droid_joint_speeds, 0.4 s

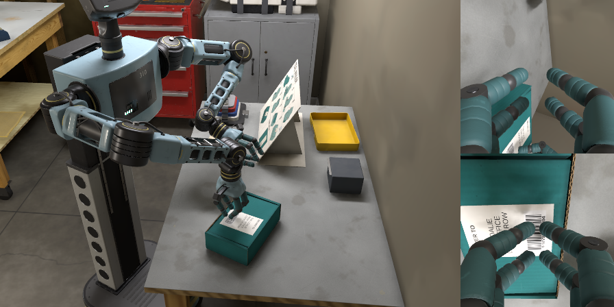R joints 95 12 -118 85 98 -64 -112, 470 -23 900, 0 0 -100, -100 -1 0, 4, tips 19 -10 131, 19 10 131, -19 10 131, -19 -10 131. L joints 72 62 -122 139 -21 -80 -70, 438 197 952, 91 1 -42, 42 1 91, 18, tips 19 17 132, 19 -17 131, -19 -17 131, -19 17 131. Torso joints 750. Base. Camera 983 -893 1826, -42 70 -58, 86 50 -1

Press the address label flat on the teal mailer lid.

[0.12, 0.08, 0.05, 0.05, 0.09, -0.10, -0.07, 0.90, 0.000, -0.013, 0.000, 0.000, 0.015, 0.000, 0.000, 0.014, 0.001, 0.000, -0.016, -0.001, 0.00, 0.00, 0.00, 0.00, 0.00, 0.00, 0.00, 0.78, 0.000, 0.013, 0.000, 0.000, -0.013, 0.000, 0.000, -0.013, 0.002, 0.000, 0.014, 0.000, 0.000, 0.000, 0.000, 0.000]
